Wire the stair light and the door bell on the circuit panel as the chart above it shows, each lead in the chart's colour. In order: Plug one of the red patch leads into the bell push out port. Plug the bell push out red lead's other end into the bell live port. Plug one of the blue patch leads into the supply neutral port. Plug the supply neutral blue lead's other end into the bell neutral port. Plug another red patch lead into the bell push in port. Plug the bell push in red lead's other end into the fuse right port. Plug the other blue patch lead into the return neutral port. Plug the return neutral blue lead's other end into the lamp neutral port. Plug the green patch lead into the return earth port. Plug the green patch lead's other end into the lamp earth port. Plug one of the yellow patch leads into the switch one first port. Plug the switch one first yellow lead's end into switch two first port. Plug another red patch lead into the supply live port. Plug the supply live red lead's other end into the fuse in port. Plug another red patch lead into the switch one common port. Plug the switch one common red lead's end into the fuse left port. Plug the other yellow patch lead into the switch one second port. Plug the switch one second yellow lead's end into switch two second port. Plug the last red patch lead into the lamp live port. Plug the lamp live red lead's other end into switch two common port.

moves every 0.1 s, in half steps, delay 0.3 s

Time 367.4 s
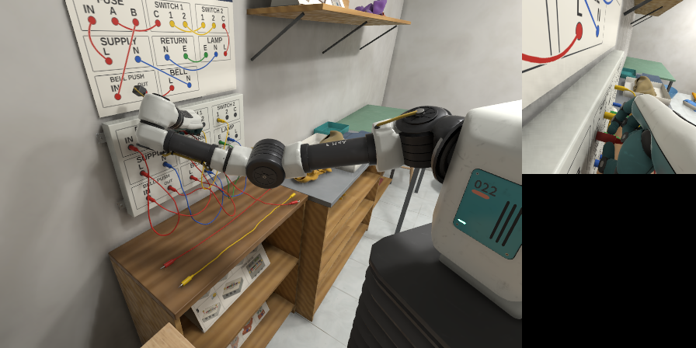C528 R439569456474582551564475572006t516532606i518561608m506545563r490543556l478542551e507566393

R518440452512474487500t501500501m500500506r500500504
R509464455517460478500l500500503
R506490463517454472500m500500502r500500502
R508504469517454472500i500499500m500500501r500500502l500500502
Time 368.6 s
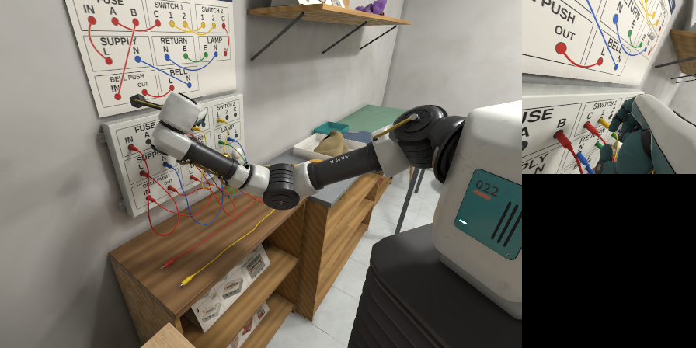C528 R444559439472580553513449585010t517529607i518564608m506544574r490541566l478539560e516584395

B500500476
B500500460
B500500447
B500501438
B500501435
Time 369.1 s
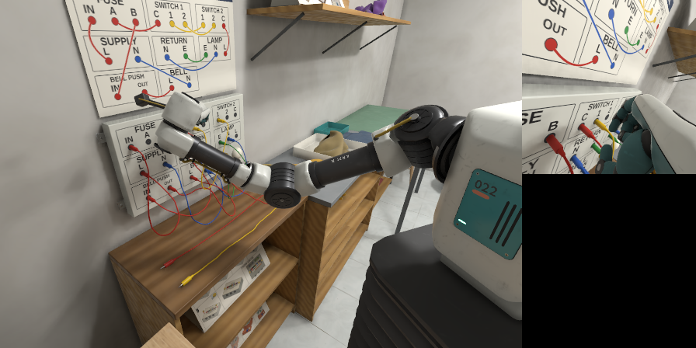C528 R447559445474580554516449584010t517529607i518564608m506544574r490541566l478539560e518584398

R502496496 B500500435
B500500441
B500501452
B501501467
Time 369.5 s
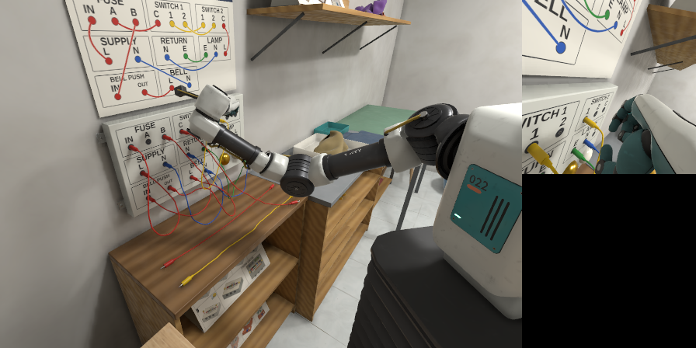C528 R474559474485580558533449579010t517529607i518564608m506544574r490541566l478539560e536584416

B501500483
hold
hold
hold
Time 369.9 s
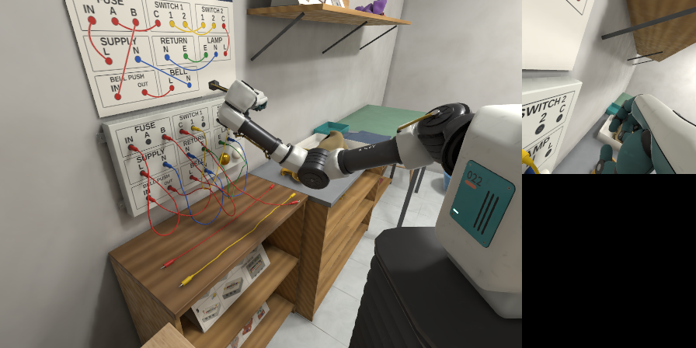C528 R492559489492580559542449575010t517529607i518564608m506544574r490541566l478539560e544584422

hold
R509512493497496492500
R513530489496492483500
R520552484493486475500
